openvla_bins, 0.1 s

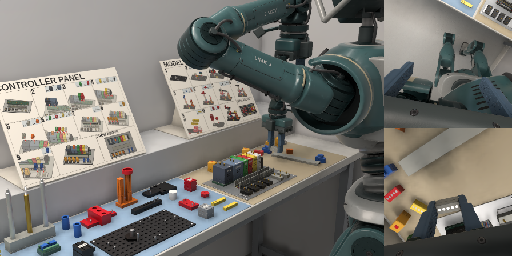R 313 74 1745, 0 96 28, 61 22 -76, 35. L 244 -102 1157, 0 96 28, 53 -23 81, 110. Base. Camera 1416, 0 -96 -28

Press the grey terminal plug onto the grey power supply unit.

113 122 112 128 124 128 59 128 128 128 128 128 128 255 128 128 128
